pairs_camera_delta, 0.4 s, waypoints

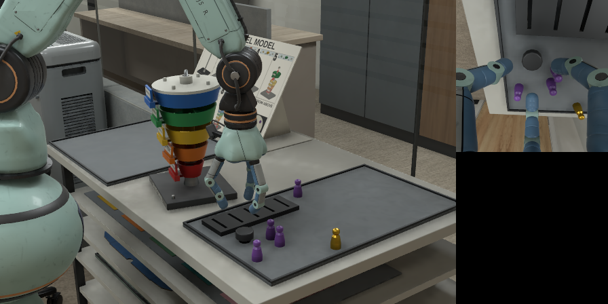R 26 91 1258, 2 94 35, 99 -7 12, 52, tips 0 -34 147, 29 17 146, -29 17 147. Base. Camera 1389, -3 -94 -34

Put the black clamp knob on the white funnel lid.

position x=+4 y=+9 z=-3 rotation rx=-0.3 ry=-0.4 rz=-0.6 grip=-1 thumb thumb_x=+0 thumb_y=+0 thumb_z=+0 index index_x=+0 index_y=+0 index_z=+0 middle middle_x=+0 middle_y=+0 middle_z=+0 | base forward=+0 left=+0 turn_left=+0.0
